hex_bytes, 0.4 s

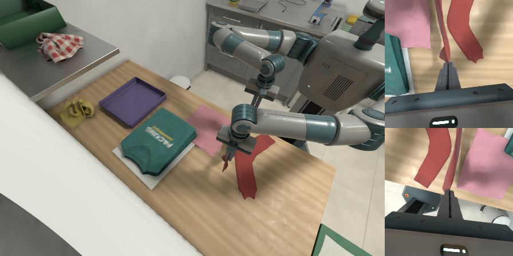R 290 658 557, -1 100 0, -86 0 50, 3. L 146 660 309, 0 100 0, 87 0 -50, 3. Base. Camera 839, -1 82 57, 100 1 0

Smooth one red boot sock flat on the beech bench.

8105F5A518037FD856FFF80D9F2A507FB80A7D2FF2800800800
